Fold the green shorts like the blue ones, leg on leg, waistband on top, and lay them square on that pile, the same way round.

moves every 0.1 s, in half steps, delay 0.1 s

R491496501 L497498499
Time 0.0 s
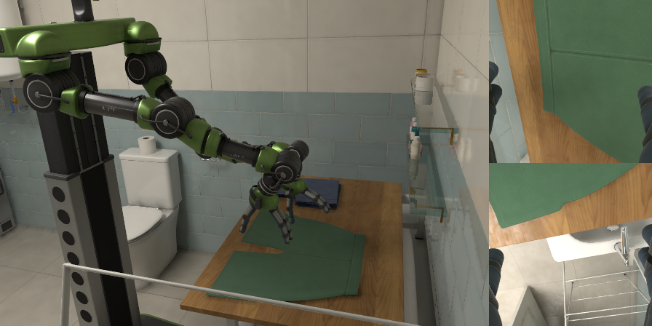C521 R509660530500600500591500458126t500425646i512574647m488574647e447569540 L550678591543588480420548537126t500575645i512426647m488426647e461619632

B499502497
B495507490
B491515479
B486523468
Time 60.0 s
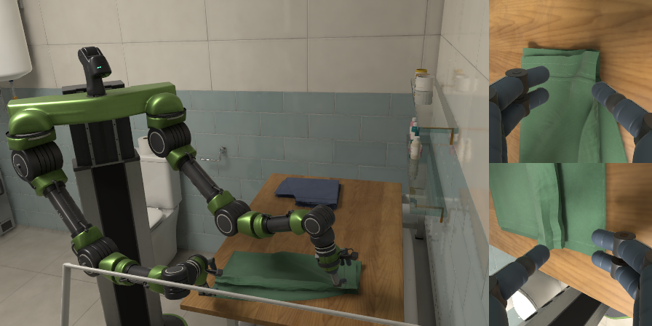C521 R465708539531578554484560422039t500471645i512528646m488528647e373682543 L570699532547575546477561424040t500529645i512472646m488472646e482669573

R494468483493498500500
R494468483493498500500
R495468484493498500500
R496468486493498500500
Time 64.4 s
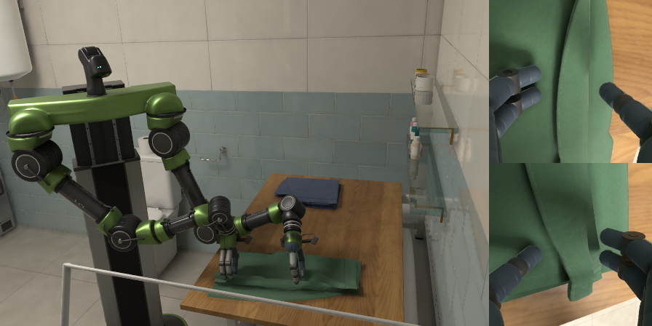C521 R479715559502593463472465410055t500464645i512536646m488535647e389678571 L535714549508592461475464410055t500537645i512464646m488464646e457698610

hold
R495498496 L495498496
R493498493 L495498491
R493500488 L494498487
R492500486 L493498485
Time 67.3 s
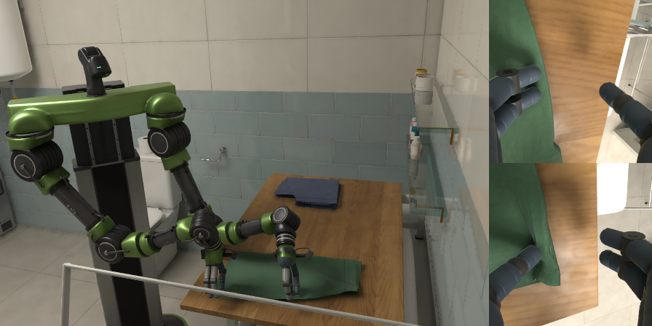C521 R468714534504593464471467410055t500463645i512536646m488535647e381682560 L527713525508592461475464410055t500537645i512464646m488464646e456697603

R487492475 L490490480
R487492475 L491492482
R488492477501500497500 L492492484
R489492478 L493492485
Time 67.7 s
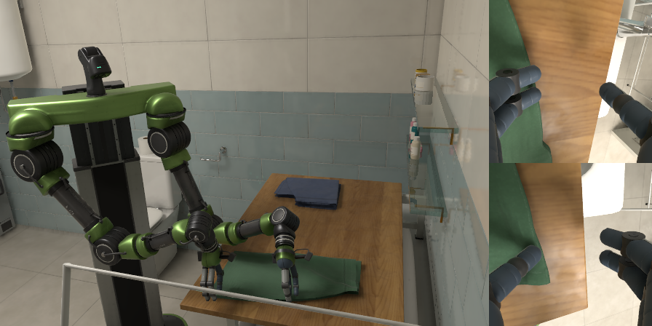C521 R466712529506594465471468410055t500463645i512536646m488535647e380683558 L526711521508592461475464410055t500537645i512464646m488464646e456696601

R491494485 L494494490
hold
hold
hold
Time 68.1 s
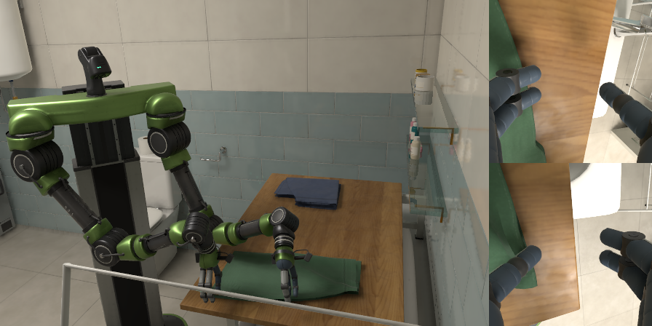C521 R465712528506594465471468410055t500463645i512536646m488535647e380683558 L526711520508592461475464410055t500537645i512464646m488464646e456696601

hold
R498496501 L498494501
R498488501e502488499 L498486501e500488500
R498474501e502476499 L498474501e500476500
R498460501e500460500 L497460502e500460500
R497446502e502450499 L497446502e502450499
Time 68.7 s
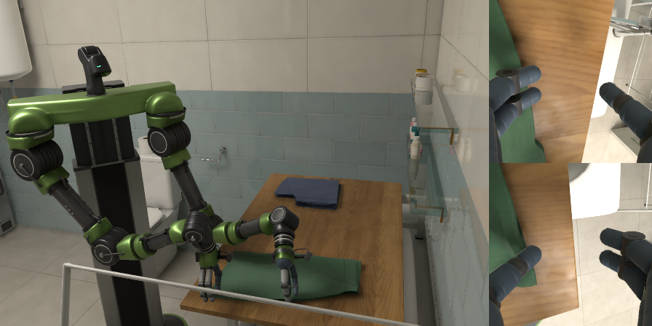C521 R466710528506594465471468410055t500463645i512536646m488535647e380680558 L526709520508592461475464410055t500537645i512464646m488464646e457693601

R497434502e503442498 L497432502e503444498
R497432502e503440498 L498430501e505442497
R498434501e503440498 L498434501e503442498
R498438501e502442499 L498440501e502442499
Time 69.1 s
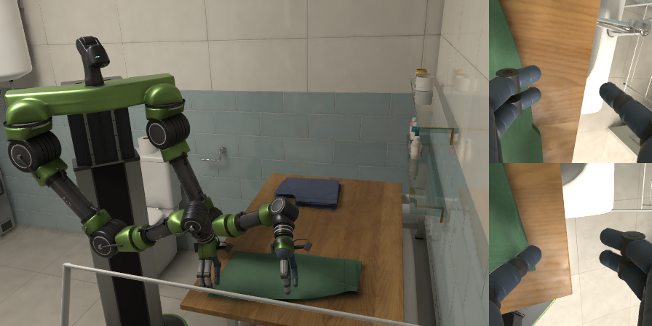C521 R465699528506594465471468410055t500463645i512536646m488535647e380671558 L526698521508592461475464410055t500537645i512464646m488464646e457685600

R498444501e502442499 L498444501e500444500
R498444501e502444499 L497442499e502444499
R497446499e500444500 L497444499e500444500
R497444499e499444498 L496444500e500444500
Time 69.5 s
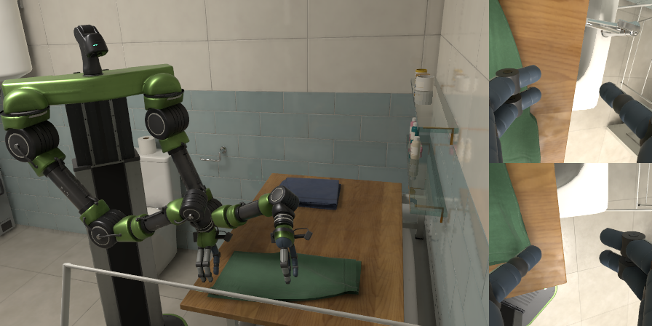C521 R466691528506594465471468410055t500463645i512536646m488535647e380662558 L526690520508592461475464410055t500537645i512464646m488464646e457676600

R497444499e502442499 L497442502e500444500
R497444502e502444499 L497442502e500444500
R497444502e502444499 L498442501e502444499
R497442502e502444499 L498442501e502444499
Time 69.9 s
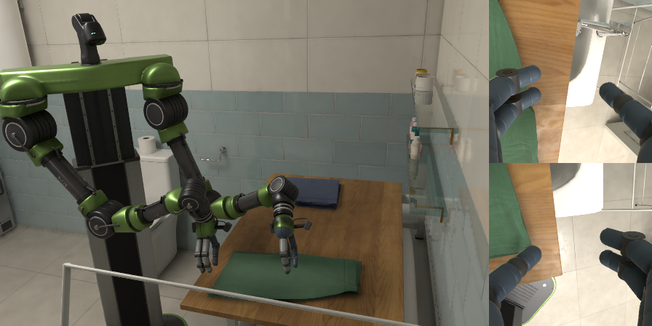C521 R465682528506594465471468410055t500463645i512536646m488535647e380653558 L526681520508592461475464410055t500537645i512464646m488464646e457667600

R498442501e502444499 L498444501e502444499
R498444501e502444499 L498444501e502444499
R498444501e502444499 L498444501e502444499
R498448501e500444500 L497448502e500444500
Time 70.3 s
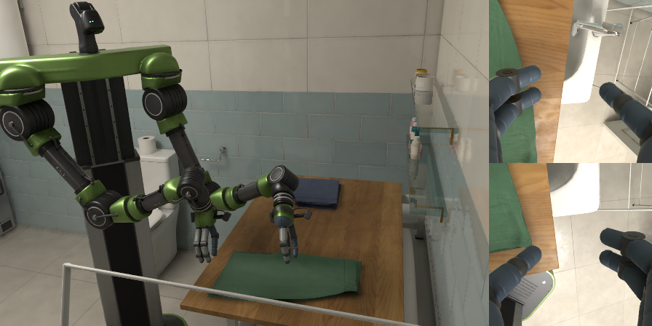C521 R466672528506594465471468410055t500463645i512536646m488535647e380645558 L526671520508592461475464410055t500537645i512464646m488464646e457658600

R497458502e497448499 L497458502e497448502
R497474502e497464499 L497472502e497462502
hold
hold
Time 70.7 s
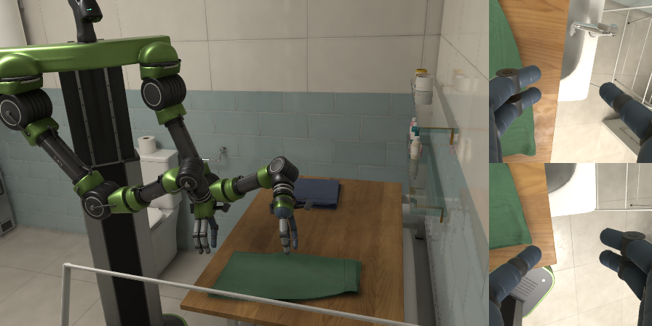C521 R466667528506594465471468410055t500463645i512536646m488535647e380638558 L526666521508592461475464410055t500537645i512464646m488464646e456652601

R497496499
hold
hold
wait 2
B501498505
